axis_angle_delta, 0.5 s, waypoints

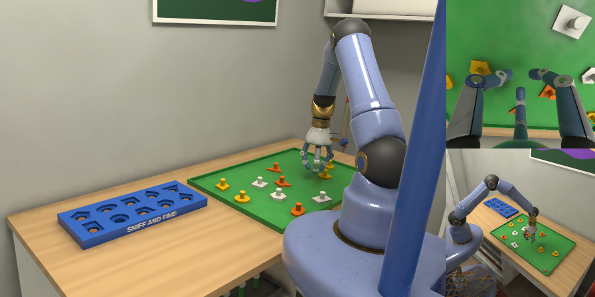R 430 -339 73, 0 -1 -100, 43 90 -1, 32, tips 0 -24 146, 20 12 146, -21 12 147. Base. Camera -253 763 553, 68 -66 -32, -68 -73 5

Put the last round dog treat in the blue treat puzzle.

position: -8.6 -18.2 0.0; rotation: -0.05 0.06 -1.00 3.7; gripper: 3.1; thumb: 0.0 0.0 0.0; index: 0.0 0.0 0.0; middle: 0.0 0.0 0.0
base: 0.0 0.0 0.0
